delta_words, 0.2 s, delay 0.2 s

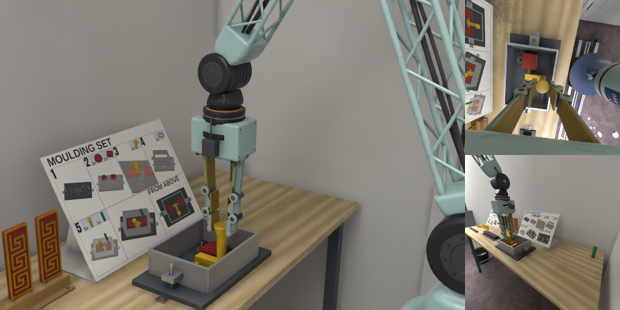R -10 568 1245, 0 100 0, 85 0 -53, 35. Base. Camera 702, 1 31 95, 100 -2 0

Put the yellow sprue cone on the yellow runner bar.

R down 5 close 10 B500500500
